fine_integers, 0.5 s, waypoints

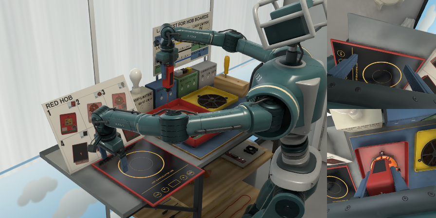R 596 -223 247, -1 -1 -100, -26 -97 1, 42. L 558 339 122, -6 -17 -98, 94 -35 0, 110. Base. Camera -119 1390 986, 37 -81 -46, -91 -41 0
59572,-22323,24692,31015,-4082,-63,4182,55794,33947,12216,24837,17303,-2217,11000,0,0,0

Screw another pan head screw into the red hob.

53610,-14050,25692,30966,-4285,-58,3219,55724,33975,12216,24862,17383,-2222,11000,-23,5,0
